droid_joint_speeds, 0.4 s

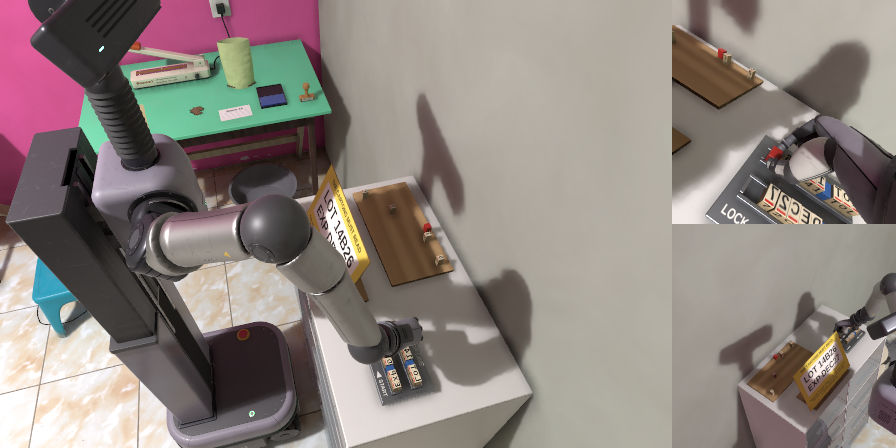R joints 135 27 -22 107 92 -35 -113, 475 -283 40, 0 38 -92, 100 2 0, 4, tips 13 28 104, 13 51 105, 6 38 53, -8 36 47. Torso joints 813. Base. Camera 264 -672 899, 14 63 -76, 97 -23 -2

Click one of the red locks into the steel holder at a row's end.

[-0.08, -0.01, 0.01, -0.04, 0.05, -0.03, -0.03, 1.00, 0.008, 0.048, -0.039, 0.014, -0.048, -0.045, 0.000, 0.000, -0.003, 0.000, 0.002, -0.001, -0.002, 0.000, 0.000, 0.000]
